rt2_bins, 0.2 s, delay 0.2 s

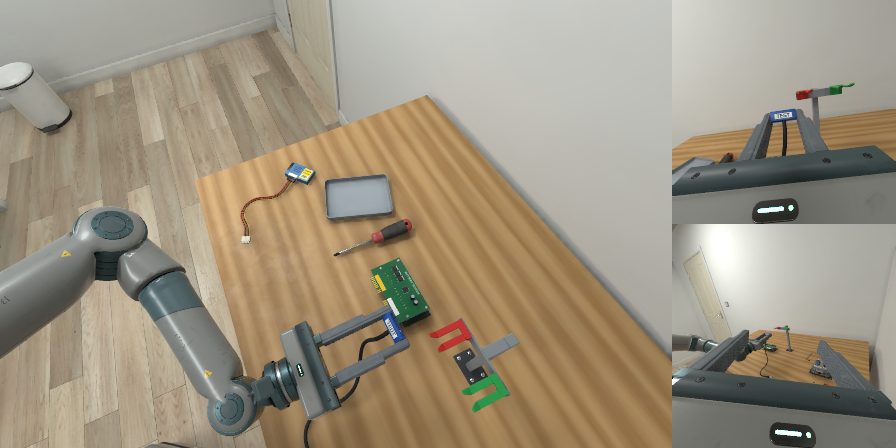R 522 -50 417, 38 92 -7, 88 -38 -28, 128. L 614 577 199, 83 55 6, 55 -83 0, 45. Camera 592 432 748, -16 50 -85, 98 18 -8

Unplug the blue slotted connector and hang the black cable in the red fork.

0 128 128 128 128 128 128 0 136 121 138 142 107 128 186
